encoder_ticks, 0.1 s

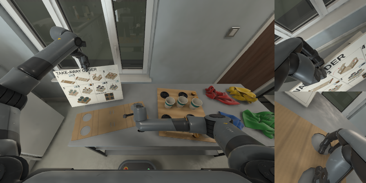R joints 41 35 -84 106 6 -73 93, 478 7 0, 0 1 -100, 100 4 0, 16, tips 16 23 108, 26 67 109, 6 45 64, -14 43 56. L joints 60 61 -42 78 71 -87 33, 664 350 278, -34 -8 -94, -93 -13 35, 0, tips 17 -38 123, 24 -53 124, 6 -52 124, -13 -52 121. Torso joints 741. Base. Head 0 49. Camera 128 0 653, 66 0 -75, 0 -100 0
2517,2446,1091,3253,2117,1217,3105,16,16,23,108,26,67,109,6,45,64,-14,43,56,2725,2745,1573,2941,2856,1053,2424,0,17,-38,123,24,-53,124,6,-52,124,-13,-52,121,741,0,0,2048,2049,2602

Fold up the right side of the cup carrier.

2517,2445,1091,3251,2118,1218,3105,1,19,39,103,25,52,102,6,45,64,-13,43,56,2753,2707,1556,2865,2842,1067,2392,0,19,-57,116,23,-42,120,6,-47,122,-13,-51,120,741,0,0,2048,2048,2602
